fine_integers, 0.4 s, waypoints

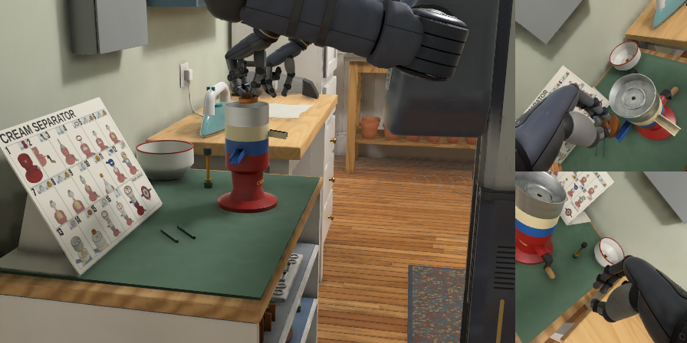R 426 -414 249, 0 0 -100, 92 40 0, 15, tips 15 32 124, 24 62 126, 6 61 125, -10 40 66, -22 39 60. L 445 -88 301, 0 0 -100, -93 37 0, 4, tips 15 -35 124, 24 -54 126, 6 -55 125, -10 -43 56, -22 -42 51. Base. Camera 156 1319 517, 18 -95 -27, -98 -19 0
42621,-41389,24854,17232,26258,-25,1498,1478,3171,12406,2362,6209,12559,585,6129,12511,-974,4020,6570,-2157,3881,5955,44498,-8837,30054,17619,-26000,-10,407,1491,-3547,12432,2400,-5414,12605,575,-5493,12510,-1046,-4293,5591,-2188,-4163,5143,0,0,0

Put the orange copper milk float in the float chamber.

42664,-41386,24886,17232,26265,-14,1435,1492,3250,12408,2371,6099,12490,686,6270,12524,-991,4049,6557,-2100,3876,5962,46326,-15950,28681,17622,-26012,-95,0,1677,-4771,12034,2207,-4725,12375,554,-5118,12307,-1020,-4244,5600,-2112,-4077,5224,1,-4,-2
